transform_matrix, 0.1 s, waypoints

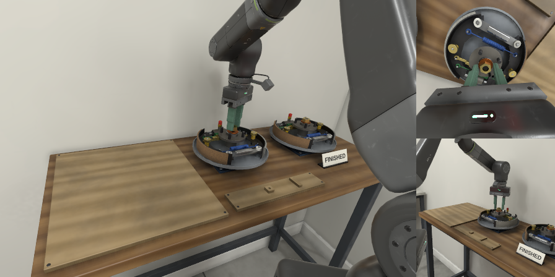R 562 240 106, 0 0 -100, -91 42 0, 33. Base. Camera -142 242 386, 90 9 -43, 15 -99 9
matrix: -0.425 -0.905 -0.003 0.562 -0.905 0.425 0.001 0.240 0.001 0.003 -1.000 0.106; gripper: 0.033
base: 0.000 0.000 0.000

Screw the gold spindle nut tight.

matrix: 0.204 -0.979 -0.004 0.562 -0.979 -0.204 -0.003 0.240 0.002 0.004 -1.000 0.106
base: 0.000 0.000 -0.001
